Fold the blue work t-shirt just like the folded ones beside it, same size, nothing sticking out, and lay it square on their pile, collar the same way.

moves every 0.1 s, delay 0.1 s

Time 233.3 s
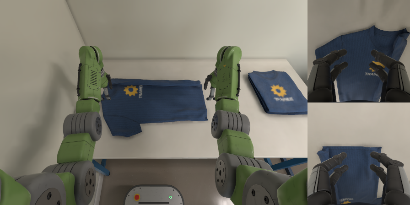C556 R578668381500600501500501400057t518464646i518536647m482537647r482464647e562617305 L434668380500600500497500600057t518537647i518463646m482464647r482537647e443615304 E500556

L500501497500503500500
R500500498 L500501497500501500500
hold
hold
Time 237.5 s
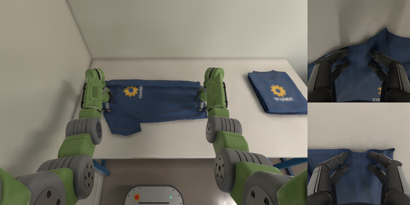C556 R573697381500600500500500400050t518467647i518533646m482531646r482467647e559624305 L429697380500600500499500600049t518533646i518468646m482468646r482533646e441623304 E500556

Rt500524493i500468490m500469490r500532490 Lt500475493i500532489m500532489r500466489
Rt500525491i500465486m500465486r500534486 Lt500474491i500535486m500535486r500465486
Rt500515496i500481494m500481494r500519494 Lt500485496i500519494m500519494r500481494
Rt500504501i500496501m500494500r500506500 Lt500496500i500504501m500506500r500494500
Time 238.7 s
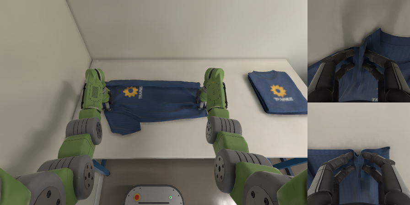C556 R573697381501600501500501400028t518476646i518520645m482519645r482478646e559625305 L429697380500600501499499600028t518523646i518479646m482479646r482521646e441623304 E500556

Ri500511502m500512502r500492501 Lt500506500i500491501m500491501r500509501
Ri500509502m500510502 Lt500504500m500493501
Rt500503499i500497500m500497500r500504499 Lt500496499i500503499m500503499r500496499
Rt500515496i500481495m500481495r500520494 Lt500485496i500520495m500520495r500480494
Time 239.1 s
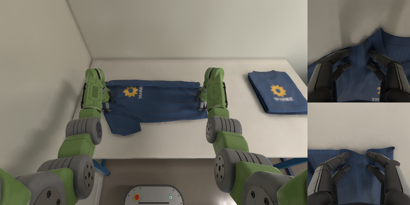C556 R573697381500600501500501400041t518471647i518528646m482527646r482471647e559624305 L429697380500600501500499600042t518530647i518471646m482472646r482529646e441623304 E500556

Rt500524491i500468487m500468487r500533487 Lt500475492i500533488m500533488r500467487
Rt500525490i500466484m500466484r500534484 Lt500475490i500534485m500534485r500466485
Rt500513496i500482493m500482493r500518493 Lt500486495i500519492m500519492r500481493
Rt500504501i500495500m500492499r500508499 Lt500494500i500507499m500509499r500491499
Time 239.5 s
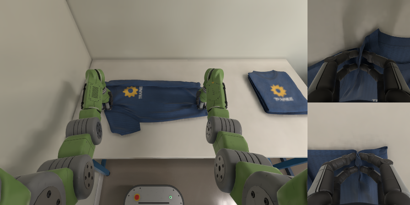C556 R573698380500600500500500400001t518489641i518506639m482508640r482491640e559625304 L429698379500600500500500600003t518512642i518492640m482491641r482509640e441623303 E500556

Rt500500502i500499502m500497501r500503501 Lt500498501i500503501m500504501r500496501
Rt500499502i500501502m500499501r500501501 Lt500499501i500501501m500502501r500498501
Rt500499501i500502502m500500501r500500501 Lt500500501i500500501m500501500r500499501
Rt500495502i500507503m500505502r500495502 Lt500504501i500495502m500496501r500505502
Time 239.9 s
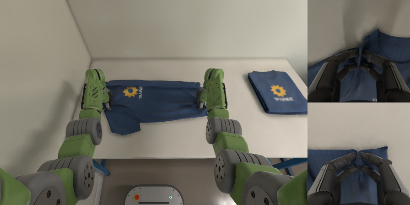C556 R573698380501600500500500400003t518488643i518508642m482509643r482490643e559625305 L429697379500600500500500600005t518512644i518491643m482490644r482509643e441624303 E500556

Rt500491502i500512503m500511503r500490503 Lt500508502i500489503m500490502r500511503
Rt500490503i500514503m500513503r500488503 Lt500510503i500488503m500488503r500512503
Rt500490503i500513503m500513503r500489503 Lt500509502i500489502m500489502r500512502
Rt500492502i500511503m500511503r500491502 Lt500507502i500491502m500491502r500510502
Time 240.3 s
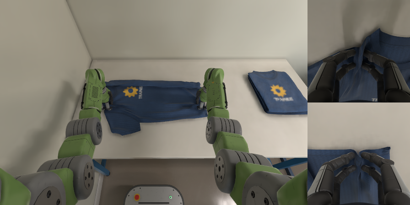C556 R573697381501600501500501400020t518481646i518517645m482517645r482482645e559625305 L429697379500600501500499600021t518519646i518482646m482482645r482518646e441623304 E500556

Ri500509502m500509502r500492501 Lt500506501i500493501m500492501r500508501
Rt500496501i500508502m500508502r500494501 Li500494501m500494501
Rt500503499i500498500m500498500r500504499 Lt500497499i500503499m500503499r500496499
Rt500514496i500482495m500483495r500519494 Lt500486495i500519494m500518494r500481494
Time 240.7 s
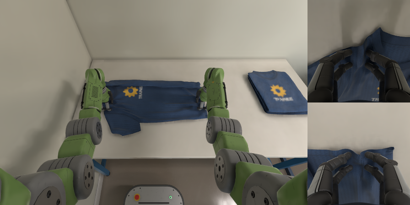C556 R573697381501600501500501400032t518475647i518523646m482523646r482476646e559625305 L429697380500600501500499600032t518524647i518476646m482476646r482525646e441623304 E500556

Rt500523491i500470487m500470487r500532487 Lt500477491i500531487m500531487r500468487
Rt500524490i500468484m500468484r500532484 Lt500476490i500533484m500532484r500467484
Rt500512495i500483493m500482492r500518492 Lt500486495i500519492m500519492r500481492
Rt500505499i500493499m500489497r500510497 Lt500493498i500511497m500511497r500490497
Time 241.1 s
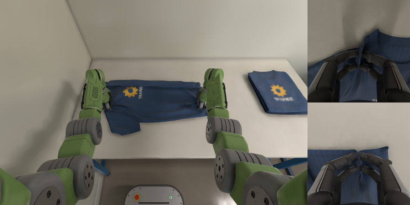C556 R573698380500600500500500400000t518491642i518506640m482509642r482492641e559625304 L429698379500600500500500600003t518511642i518492641m482491641r482509641e441623303 E500556

Rt500502501i500497501m500494500r500505500 Lt500496500i500506499m500506499r500494499
Rt500500501i500501501m500497500r500503500 Lt500498500i500503500m500503500r500497500
Rt500500501i500501501m500498500r500502500 Lt500498500i500502500m500502500r500498500
Rt500497501i500505502m500502501r500498501 Lt500501501i500498501m500498501r500502501
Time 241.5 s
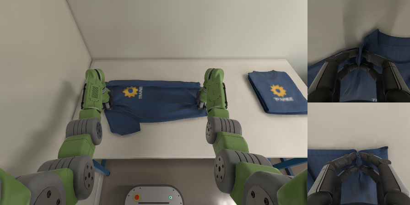C556 R573697380500600500500500400001t519490644i518507643m482509644r482491644e559625305 L429697379500600500500500600005t518512644i518490644m482490644r482510644e441624303 E500556

Rt500493502i500510503m500508502r500493502 Lt500505502i500493502m500494502r500507502
Rt500492503i500511504m500509503r500491503 Lt500507503i500492503m500492503r500508503
Rt500492503i500510503m500510503r500491503 Lt500507503i500492503m500492503r500508503
Rt500493502i500508503m500509503r500492502 Lt500507502i500493502m500493502r500507502
Rt500501500i500500501m500500501r500501500 Lt500502501i500498501m500498501r500502501
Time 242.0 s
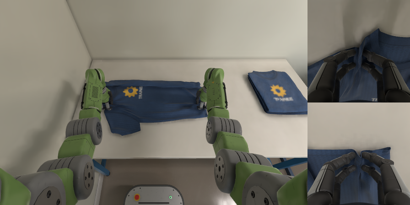C556 R573697381501600501500501400016t519484646i518516646m482515645r482484646e559625305 L429697380500600501500499600016t518516646i518484646m482484646r482516646e441623304 E500556

Rt500506498i500492498m500492498r500509498
Rt500512496i500485494m500485494r500517494 Lt500496499i500504499m500504499r500496499
Rt500513495i500481492m500481492r500520492 Lt500492497i500511496m500510496r500490496
Rt500507498i500490496m500490496r500510496 Lt500489495i500515494m500515494r500485494
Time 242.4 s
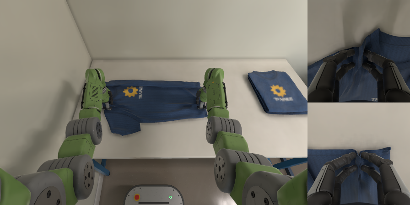C556 R573697381500600500500500400005t519489644i518509644m482510644r482490644e559625305 L429697380500600501500499600017t518517647i518483646m482483646r482517646e441623304 E500556

Rt500502500i500497500m500494499r500505499 Lt500493498i500510497m500510497r500490497
Rt500500501i500499501m500497500r500502500 Lt500498500i500504499m500503500r500497500
Rt500499501i500501501m500499500r500501500 Lt500499501i500501501m500500501r500499501
Rt500499501i500502501m500500501r500500501 Lt500500501i500500501r500500501
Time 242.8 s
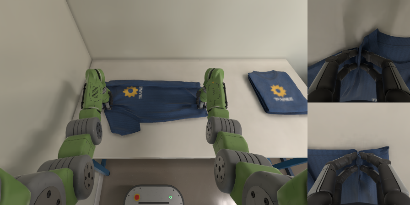C556 R573697380500600500500500400001t519491644i518507644m482509644r482491644e559625305 L429697379500600501500499600005t518511645i518490644m482490644r482510644e441623303 E500556

Rt500499501i500502501 Lt500496499i500505498m500505498r500495498
Rt500497501i500503501m500502501r500498501 Li500505498m500504499r500496499
Rt500498501i500501501m500501501r500500501 Lt500492497i500511495m500510496r500490496
Rt500504499i500493498m500493498r500507498 Lt500487494i500518491m500518492r500482492
Rt500509496i500486494m500486494r500514494 Lt500486493i500520490m500519490r500481490
Rt500510496i500485493m500485493r500516493 Lt500487494i500519491m500518491r500482491
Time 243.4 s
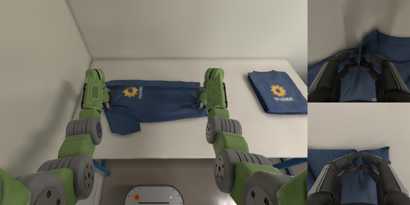C556 R573697381500600501500501400001t519491645i518508644m482509645r482491645e559625305 L429697379500600501500499600003t518510645i518491644m482491644r482509644e441623303 E500556

Rt500516492i500478488m500477488r500524487 Lt500480490i500528485m500527485r500474485
Rt500518490i500474484m500473484r500527484 Lt500478488i500530482m500529482r500471482
Rt500520489i500471482m500470482r500530482 Lm500529482
Rt500521488r500530481 Li500530481m500529482r500470482
Ri500471481m500470481
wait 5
R500501497 L500501498
R500499497 L500499498
R500495498 L500495499
R500490499 L500490499
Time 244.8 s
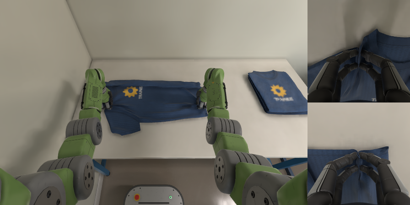C556 R573697380500600500500500400000t519492644i518507644m482508644r482492644e559625304 L429697379500600500500500600002t519510645i518491644m482491644r482508644e441623303 E500556

R499485499 L499485499
R499481498 L499481499
R499478498501500500500 L499477499501501500500
R499475499502500501500 L498475499502501500500
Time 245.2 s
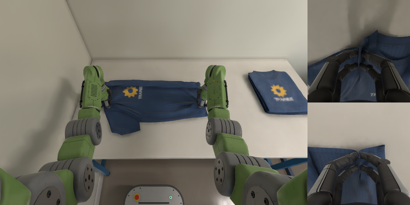C556 R572692380500600500500500400000t519492644i518507644m482508644r482492644e559625303 L429691379500600500500500600002t519510645i518491644m482491644r482508644e441622302 E500556

R499471498502500501500 L498471500502500500500
R499467498502500500500 L498468500502500500500
R499465498503500500500 L498465499503500500500
R498463498504500500500 L498462498504500500500t500478488
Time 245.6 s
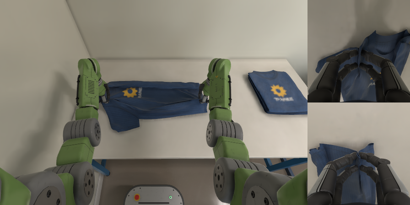C556 R572677379500600505500505400000t519492644i518507644m482508644r482492644e558624300 L428677379500600505500495600002t519510645i518491644m482491644r482508644e441620300 E500556

R499461498504500500500 L498461498505500500500
R499460498505500500500 L498460498505500500500
R499459497506500500500 L497460498506500500500
R499460496507500500500 L497460497507500500500
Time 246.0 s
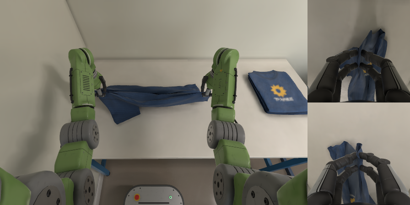C556 R571660379500599513500513401000t519492644i518506644m482508644r482492644e558621298 L427660379500599513500487599002t519510645i518491644m482491644r482508644e441617297 E500556

R498461495509500500500 L498461495509500500500
R498460494511500500500 L498460494511500500500
R499460493512500500500i500471482 L498460493512500500500r500470481
R499461493512500500500 L497461492512500500500m500529482
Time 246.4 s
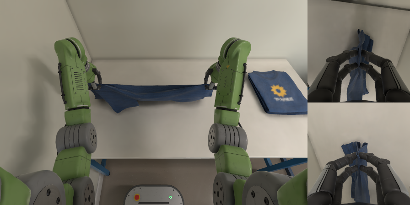C556 R571645378500597526500526403000t519492644i518506644m482508644r482492645e558620294 L426645378500597526500474597002t519510645i518492644m482492644r482508645e440616293 E500556

R498462492512500500500 L497462491512500500500i500530482
R498462492512500500500 L498461492512500500500
R499462492512500500500 L498462492512500500500
R499462491511500500500m500470482 L497462491511500500500
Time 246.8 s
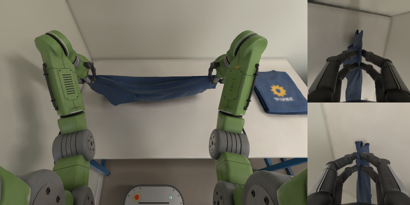C556 R570626376501589546500546411000t519492645i518506644m482508644r482492645e558620289 L425625376500589546500454589002t519510645i518492644m482492644r482509645e440616287 E500556

R499462489510500501500 L497462489511500499500t500477487
R499462488510499501500 L498462488511500499500
R498462487511499500500 L498463487510500500500
R498463485511500500500 L498462486510500500500
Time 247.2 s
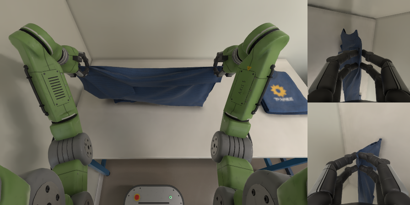C556 R569611372500581558500558419000t519492645i518506644m482508644r482492645e558619287 L424611372500581558500442581002t519510645i518492644m482492644r482509645e439616284 E500556

R499463484510500500500 L498463484511500500500
R499463483510500500500 L498463483511500500500
R499464483510500500500 L498464482510500500500
R499466482510500500500 L499465482510500500500
